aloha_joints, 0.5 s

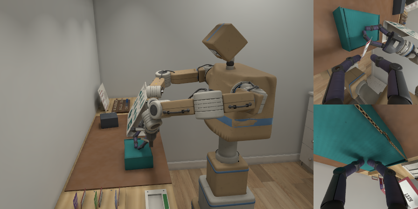R joints 88 8 -98 85 -52 -21 28, 493 13 87, 42 37 -83, -67 74 0, 6, tips 0 -11 145, 0 11 147. L joints 105 41 -115 97 -30 31 -109, 433 114 175, 1 -72 -69, 0 -69 72, 23, tips 0 20 146, 0 -20 147. Torso joints 560. Base. Camera 489 1210 693, -8 -95 -30, -100 9 -3
[1.838, 0.718, -2.010, 1.697, -0.516, 0.536, -1.909, 0.18, 0.000, 0.020, 0.146, 0.000, -0.020, 0.147, 1.532, 0.147, -1.712, 1.487, -0.903, -0.362, 0.497, 0.04, 0.000, -0.011, 0.145, 0.000, 0.011, 0.147, 0.560, 0.000, 0.000, 0.000]

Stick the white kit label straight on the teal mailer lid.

[1.839, 0.715, -2.010, 1.690, -0.518, 0.541, -1.909, 0.18, 0.000, 0.019, 0.146, 0.000, -0.020, 0.147, 1.526, 0.145, -1.717, 1.478, -0.898, -0.358, 0.490, 0.05, 0.000, -0.012, 0.147, 0.000, 0.011, 0.146, 0.560, 0.000, 0.000, 0.000]
